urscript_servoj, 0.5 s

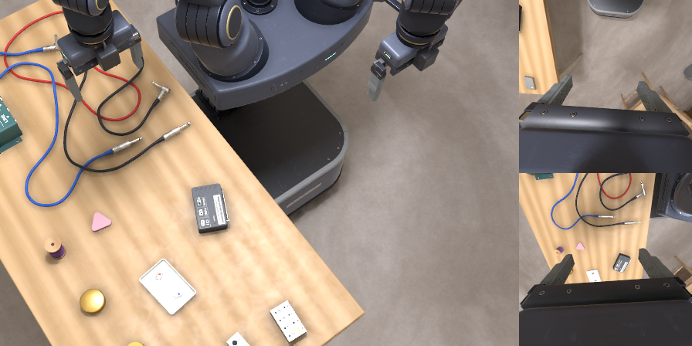R joints 56 -23 0 94 -11 92 -58, 150 -470 305, 0 0 -100, 0 100 0, 110. L joints -43 38 -1 58 -14 97 42, 443 -51 302, 0 0 -100, 0 100 0, 110. Torso joints 436. Camera 830 -679 1280, -34 29 -89, 59 80 3
servoj([0.9718, -0.4051, -0.0070, 1.6415, -0.1957, 1.6110, -1.0160]) # right
rq_move(0) # right
servoj([-0.7572, 0.6681, -0.0240, 1.0110, -0.2445, 1.6977, 0.7348]) # left
rq_move(0) # left
set_torso([0.436])

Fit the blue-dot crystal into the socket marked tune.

servoj([0.9010, -0.2094, 0.1433, 1.6485, -0.3533, 1.5370, -1.0152]) # right
rq_move(162) # right
servoj([-0.7574, 0.6694, -0.0239, 1.0088, -0.2442, 1.6997, 0.7344]) # left
